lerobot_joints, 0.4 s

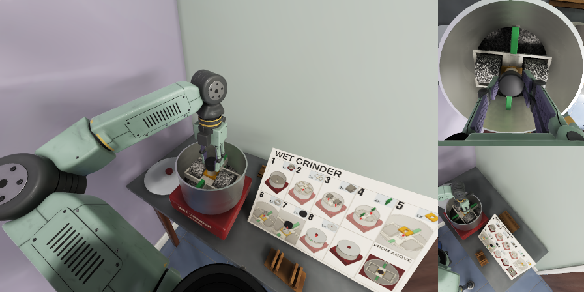R joints -67 107 65 117 63 103 -31, 603 27 230, 0 0 -100, -44 -90 0, 44. Torso joints 620. Base. Camera 242 0 581, 78 1 -62, 1 -100 0
{"j1.pos": -67.3, "j2.pos": 107.2, "j3.pos": 65.0, "j4.pos": 117.1, "j5.pos": 62.7, "j6.pos": 103.0, "j7.pos": -30.7, "grip.pos": 36, "t1.pos": 619.7, "forward.pos": 0.0, "left.pos": 0.0, "turn_left.pos": 0.0}

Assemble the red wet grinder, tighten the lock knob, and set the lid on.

{"j1.pos": -67.0, "j2.pos": 106.6, "j3.pos": 64.5, "j4.pos": 117.1, "j5.pos": 63.0, "j6.pos": 103.8, "j7.pos": 26.4, "grip.pos": 29, "t1.pos": 619.2, "forward.pos": 0.0, "left.pos": 0.1, "turn_left.pos": 0.0}
